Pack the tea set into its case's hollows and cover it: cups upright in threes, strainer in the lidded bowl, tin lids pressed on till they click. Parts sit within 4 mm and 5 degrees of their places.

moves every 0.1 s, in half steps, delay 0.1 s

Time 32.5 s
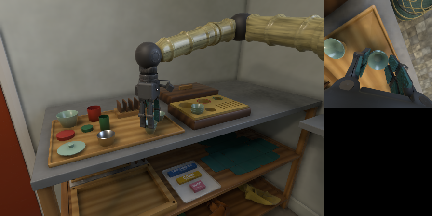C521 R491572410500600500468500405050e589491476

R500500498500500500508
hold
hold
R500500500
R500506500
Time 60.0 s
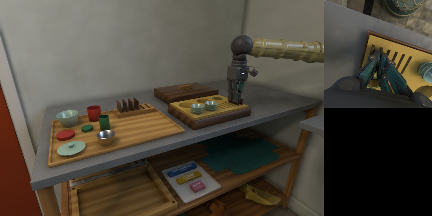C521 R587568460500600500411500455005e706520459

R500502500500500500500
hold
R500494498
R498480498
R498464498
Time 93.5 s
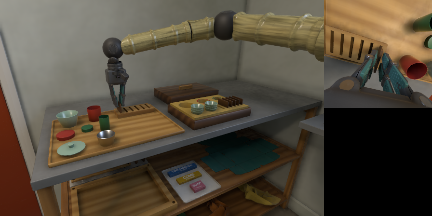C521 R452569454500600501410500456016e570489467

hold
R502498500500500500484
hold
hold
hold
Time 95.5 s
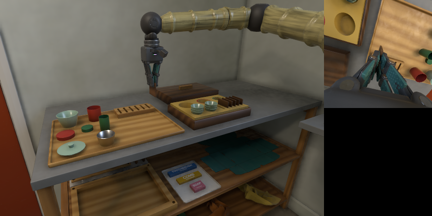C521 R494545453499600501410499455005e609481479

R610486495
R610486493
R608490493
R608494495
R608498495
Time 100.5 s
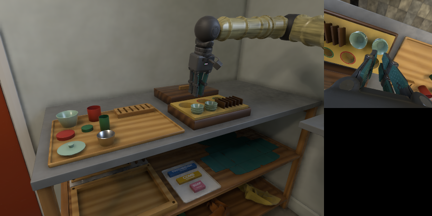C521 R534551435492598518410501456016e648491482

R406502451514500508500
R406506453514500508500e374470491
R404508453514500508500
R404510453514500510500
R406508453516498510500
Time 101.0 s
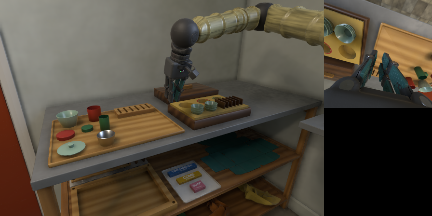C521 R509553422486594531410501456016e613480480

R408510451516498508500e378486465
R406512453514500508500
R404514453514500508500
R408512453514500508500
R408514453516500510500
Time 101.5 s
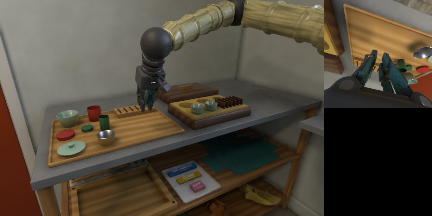C521 R484556410479588544410501456016e580475469

R408518453516500510500e396506443
R410520455514498508500e402514441
R412522457514498506500
R424522463512500506500
R440522470510500506500
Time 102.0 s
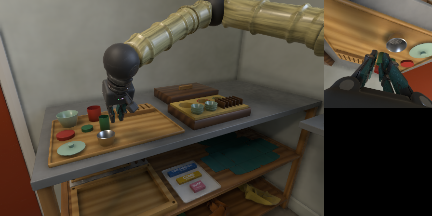C521 R461561398474580555410501455016e553476453

R460520482506500506500
R478514492504500504500
R492508498
hold
hold
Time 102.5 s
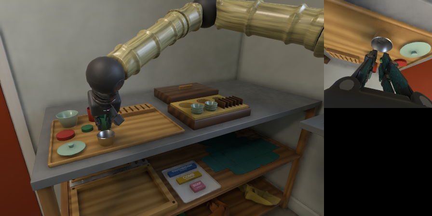C521 R453565394472576558410500456016e543478445

hold
hold
hold
R502508502
R502516502
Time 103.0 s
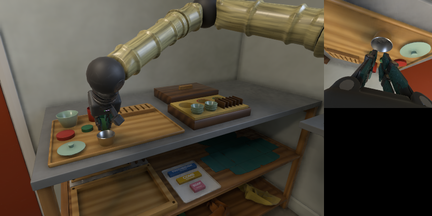C521 R453565394471576558410500456016e543478445

R500522502
R500522500e498516502
R500520500e498516502
R500516500e498512502
R500510500
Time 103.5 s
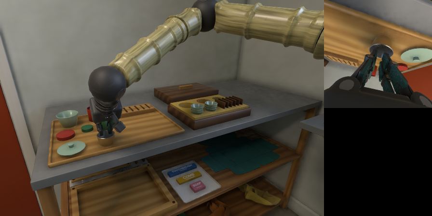C521 R453570394471576558410500456016e542481445

R500506498500500500518
hold
hold
hold
hold
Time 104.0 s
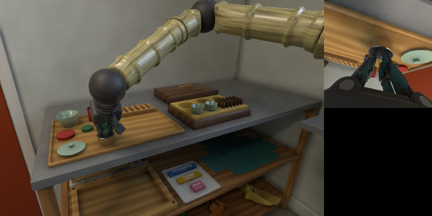C521 R453571394471576558410500456016e542482445

hold
hold
hold
R500498498
R500486500
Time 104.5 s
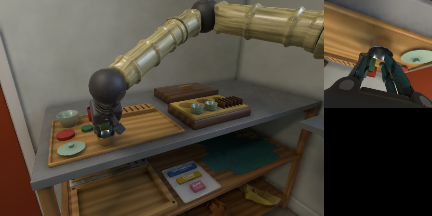C521 R453571394471576558410500456032e542482445

R496470504
R476452518
R454442534
R436448548e504488500
R426460555
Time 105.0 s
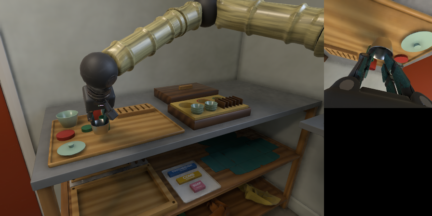C521 R446561399472576558410500456032e543477445

R420470561
R416476561
R416482561
R416488563e480516484
R418494563e476524482
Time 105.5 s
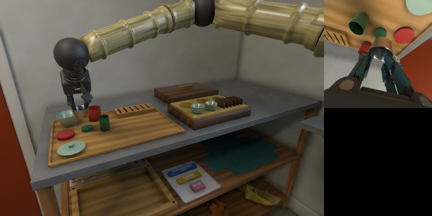C521 R424554416472577558410501456032e540477442

R422500561e472526478
R430506552
R444510540
R466516524
R484514512
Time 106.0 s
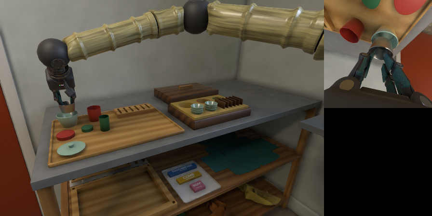C521 R406555429472577558410501456032e533483435

R496510504
hold
hold
R500500500
hold
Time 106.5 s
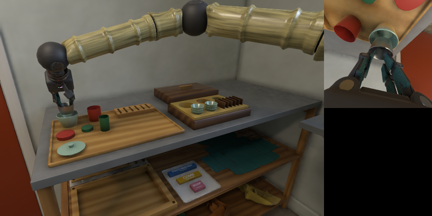C521 R405557430472576558410500456032e532485434

hold
hold
R498508500
R498520502
R498532500
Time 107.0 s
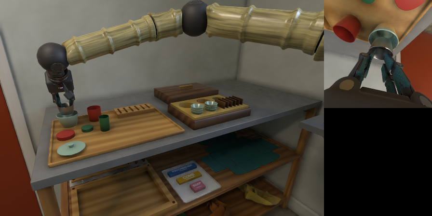C521 R405558430471576558410500456032e531485434

R498536500
R500534498
R500530498
R500524498
R500520500
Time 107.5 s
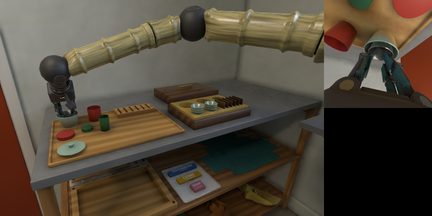C521 R404568430472576558410500456032e530490433

R500512500
R500506498
hold
R500500498500500500490
R500500500500500500490
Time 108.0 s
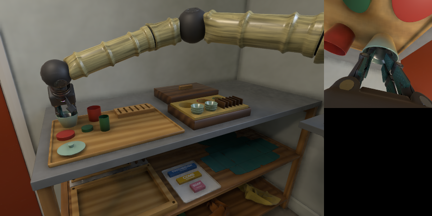C521 R404570430471576558410500456032e530491433

R500500500500500500490
R500498500500500500493
hold
hold
R500498500
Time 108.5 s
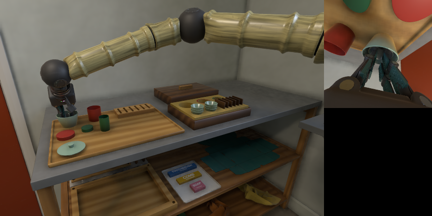C521 R404570430472576558410500456017e530491433

R500484500
R502468500
R502458498498500498500e510484506
R500460498494500496500
R500474498484500492500
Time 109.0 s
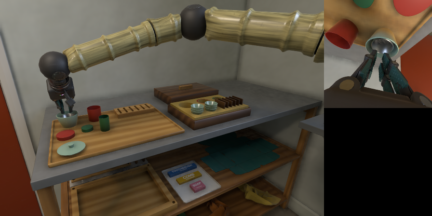C521 R405563430472577557410500456017e531489434

R500488498474500488540
R502498498468500486540
R502502498466500484540
R502506496466500484540
R502508496466500484537
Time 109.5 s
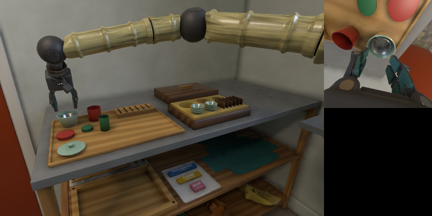C521 R405561430483592535410500456063e531490435

R502510496466500484500
R502510494466500484500
R502510494470500486500
R502512494476500490500
R502508498484500492500
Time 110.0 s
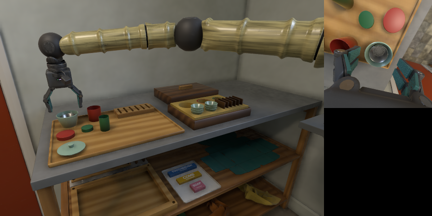C521 R405564429497600507410500456094e527498431

R502506498490500494500
R500504498
hold
R500498500
hold
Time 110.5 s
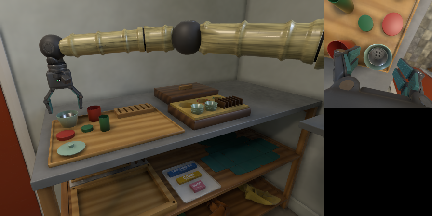C521 R405565428500600500410500456094e525501428

hold
hold
R500508500
R500516500
R500522500
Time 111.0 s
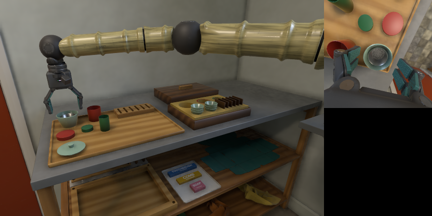C521 R405566428500600500410500456094e525501428

R500522500
R502522500
R502516498
R500510498
R500506500
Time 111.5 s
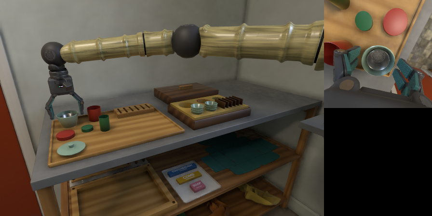C521 R405572428500600500410500456094e525504428

R500502500
hold
R500498498500500500479
hold
hold
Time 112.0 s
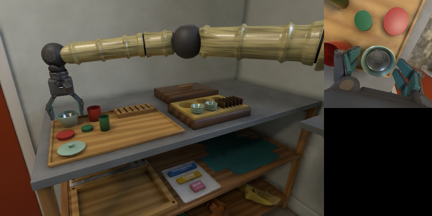C521 R405572428500600500410500456087e525504428

hold
R500496500
R500482500500500500492
R500462500
R502440500
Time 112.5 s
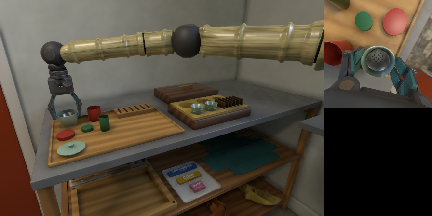C521 R405570428500600500410500456078e525504428

R510428500
R536430506
R566442514
R592456523
R606470525
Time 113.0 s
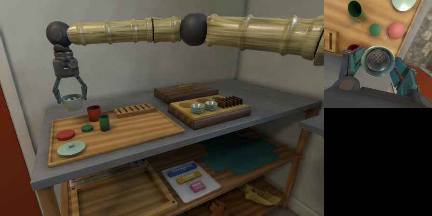C521 R415554431499600501410500456078e533494437

R612480523e603490591
R612486523
R612492523
R612494523
R614496523
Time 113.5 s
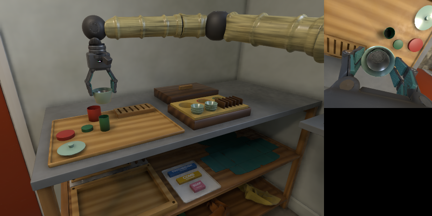C521 R444550437499600501410500456078e559490461

R614498523
R614502525
R612502525e604510543
R612504523e608516539
R614506523
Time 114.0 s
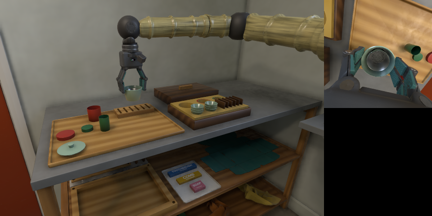C521 R474550444499600500410499456078e587490475

R614508523
R612508523
R612510523
R612512523
R612514523
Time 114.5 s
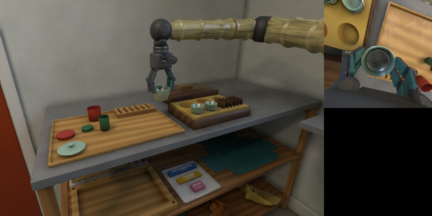C521 R504552451499600500410500456078e617493482

R608518523
R594520519
R576518515
R550516510
R528514506
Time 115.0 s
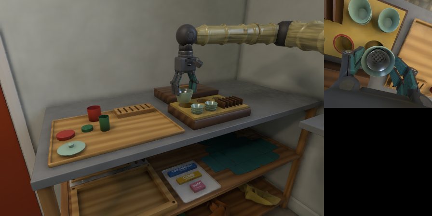C521 R529557456500600500410500456078e644498483

R510510500
hold
R500498498
hold
hold
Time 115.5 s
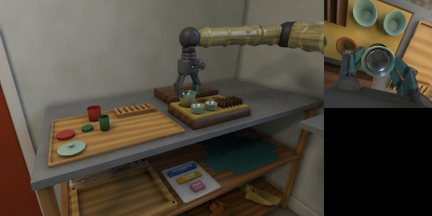C521 R531559457500600500410500456078e648499482

hold
R500508500
R500518500
R500526500
R500530500
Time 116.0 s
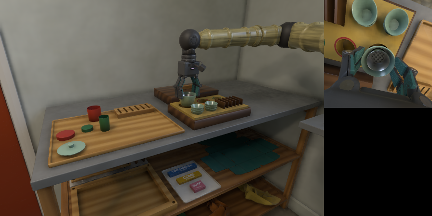C521 R531562457500600500410500456078e648499482

R500530498e502514502
R500526498
R500520498
R500516498
R500508498
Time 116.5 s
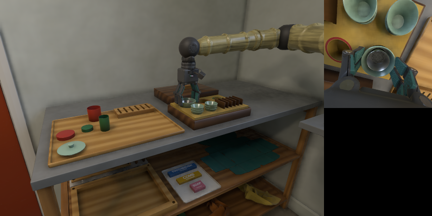C521 R531569457500600500410500456078e648501483

R500504498
hold
R500500500500500500511
hold
hold
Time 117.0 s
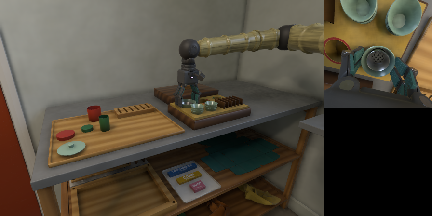C521 R531570457500600500410500456086e647502483

hold
R500496498
R500482498
R500466498
R498450498
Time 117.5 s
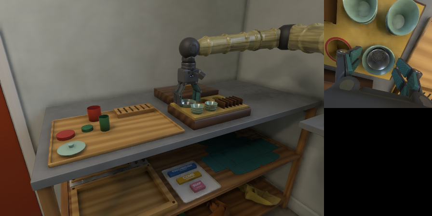C521 R531568457500600500410500456090e648502483

R492442494502502500500
R470448478502508500500
R446460460500514500460
R424476443500520500460
R412486435500522500460
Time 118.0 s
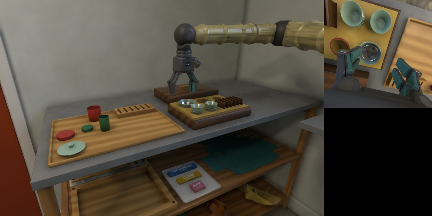C521 R523556451500600500407500463082e641497483

R406494433500524500460
R406498433500524500478e384490491
R408502433500524500500
R408506433500524502500
R408506433500524502500
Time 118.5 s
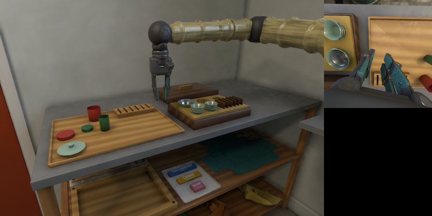C521 R498555434501600501401501484027e611493481

R410510431500524500500
R408510431500524502500e394498467
R408512433500524502500e396506463
R408514435500524502500
R408514435500524502500
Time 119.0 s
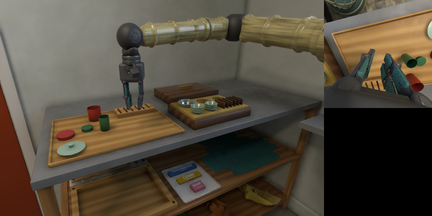C521 R474558415501600501400501507027e582491473

R410516433500524502500
R410516433500524502500
R410518435500524502500
R410520435500524502500e412518439
R410522437500524502500
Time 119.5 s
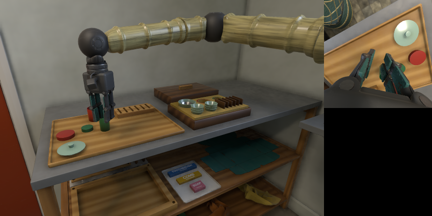C521 R450562398501600500404501529027e555491458

R412524439500524502500
R424524447500520502500
R440524456500516502500
R460520474500510502500
R478516488500506502500
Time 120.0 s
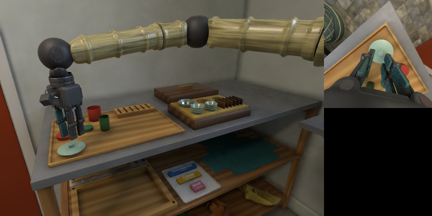C521 R430569383501600500411501547027e535496440

R492510496
hold
hold
hold
hold
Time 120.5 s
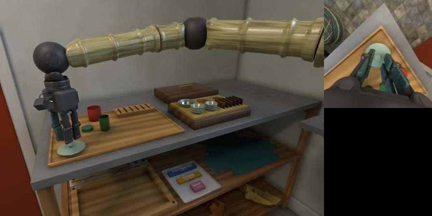C521 R428570382500600500412500548027e533497438

hold
R500506502
R502516502
R502522502
R500522500
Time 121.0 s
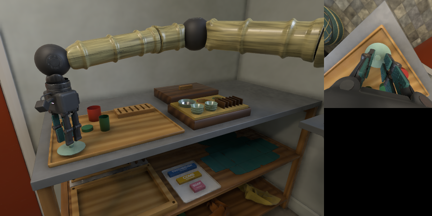C521 R428573382500600500412500548027e533498438

R500520500
R502516498
R502510500
R500506500
hold
